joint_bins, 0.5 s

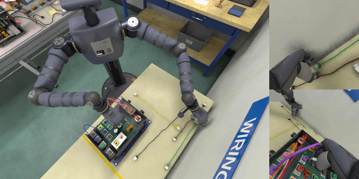R joints 85 32 -82 102 63 -64 40, 573 -23 149, 5 4 -100, 83 56 6, 12, tips 15 28 124, 15 66 125, 7 44 70, -10 41 64, -22 39 59. L joints 70 47 -80 66 38 -54 66, 713 434 11, 13 8 -99, -85 -51 -15, 19, tips 15 -23 124, 15 -70 125, 6 -43 74, -10 -40 66, -21 -39 60. Torso joints 650. Base. Camera 762 62 862, -44 6 -90, 30 95 -8

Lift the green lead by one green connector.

160 125 148 111 168 101 107 30 129 129 128 128 128 128 128 128 130 128 128 129 128 128 128 127 126 128 123 128 131 127 9 129 120 126 129 137 126 128 128 125 128 128 125 129 127 125 128 128 128 128
